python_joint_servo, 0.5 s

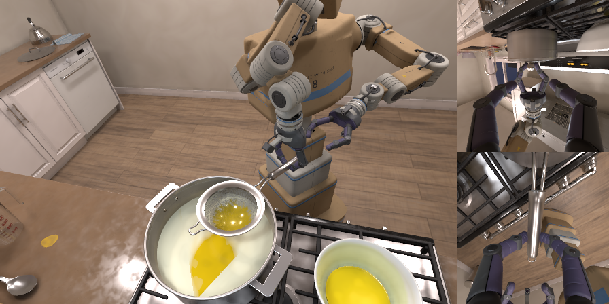R joints 146 -16 126 103 66 47 1, 369 -360 1098, -1 5 -100, -99 -17 0, 14, tips 0 -14 145, 0 16 146. L joints 80 2 -87 98 -9 -17 -9, 353 -241 1114, 16 -98 -14, 99 16 -1, 56, tips 0 36 146, 0 -36 146. Torso joints 489. Camera 751 -677 1631, -68 26 -69, 47 87 -13
right.servo_j([2.552, -0.284, 2.194, 1.795, 1.144, 0.818, 0.020])
right.gripper.move(0.014)
right.move_thumb(0.000, -0.014, 0.145)
right.move_index(0.000, 0.016, 0.146)
left.servo_j([1.399, 0.028, -1.521, 1.705, -0.162, -0.289, -0.152])
left.gripper.move(0.056)
left.move_thumb(0.000, 0.036, 0.146)
left.move_index(0.000, -0.036, 0.146)
torso.move(0.489)

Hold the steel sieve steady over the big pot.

right.servo_j([2.554, -0.272, 2.209, 1.778, 1.149, 0.825, 0.055])
right.gripper.move(0.000)
right.move_thumb(0.000, 0.015, 0.128)
right.move_index(0.000, -0.027, 0.117)
left.servo_j([1.399, 0.025, -1.520, 1.700, -0.161, -0.287, -0.153])
